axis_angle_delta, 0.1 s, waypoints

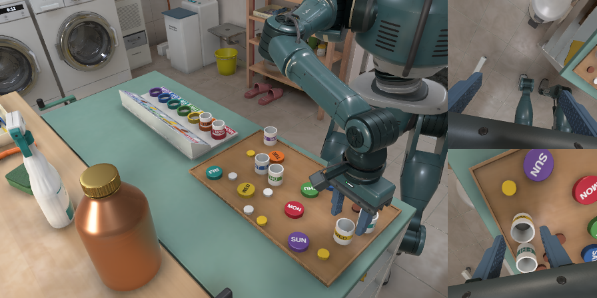R 556 -37 66, -1 1 -100, -50 -87 0, 50. L 446 242 235, 0 0 -100, 0 -100 0, 110. Base. Camera 1046 -31 596, -69 -38 -62, -45 89 -5

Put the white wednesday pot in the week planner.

right position: 0.2 -0.2 -2.1; rotation: 0.44 -0.87 0.23 0.1
left position: 0.0 0.0 0.0
base: 0.0 0.0 0.0
